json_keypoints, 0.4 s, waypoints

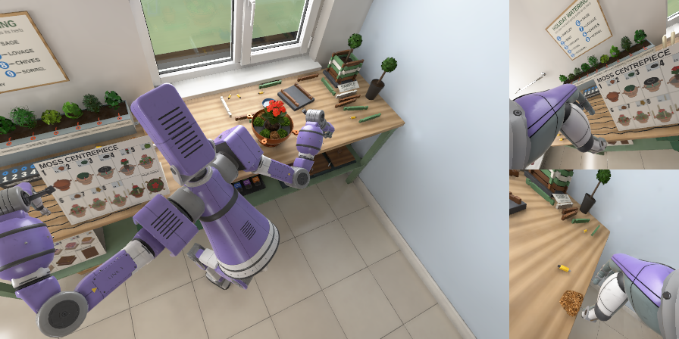R -107 -680 896, -6 4 -100, -50 -87 0, 33, tips 15 14 125, 15 80 126, 7 44 75, -10 40 66. L 421 370 1133, 0 1 -100, -99 15 0, 33, tips 15 -14 124, 15 -80 125, 7 -44 74, -10 -40 66. Base. Camera -265 299 1947, 25 -48 -84, -81 -59 9
{"right": {"points": [-100.0, -684.6, 1015.5, -94.3, -657.1, 895.8, -120.6, -703.3, 895.8], "thumb": [15.2, 13.7, 124.8], "index": [15.2, 79.6, 125.9], "middle": [6.6, 44.0, 74.7], "ring": [-9.8, 40.3, 66.2]}, "left": {"points": [421.3, 369.7, 1252.9, 395.1, 374.4, 1132.9, 447.4, 366.4, 1132.8], "thumb": [14.8, -13.8, 124.2], "index": [14.7, -79.8, 125.4], "middle": [6.6, -43.7, 74.4], "ring": [-9.9, -40.4, 65.9]}, "base": [0.0, 0.0, 0.000]}

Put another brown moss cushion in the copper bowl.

{"right": {"points": [-77.3, -696.7, 959.7, -72.0, -669.1, 840.1, -97.8, -715.9, 840.0], "thumb": [15.3, 13.3, 124.8], "index": [15.3, 79.8, 125.9], "ring": [-9.8, 40.4, 65.7]}, "left": {"points": [421.3, 369.7, 1252.9, 395.0, 374.4, 1132.9, 447.4, 366.4, 1132.8], "index": [14.7, -79.9, 125.4], "middle": [6.6, -43.7, 73.7], "ring": [-9.9, -40.2, 65.4]}, "base": [-0.1, -0.1, 0.000]}
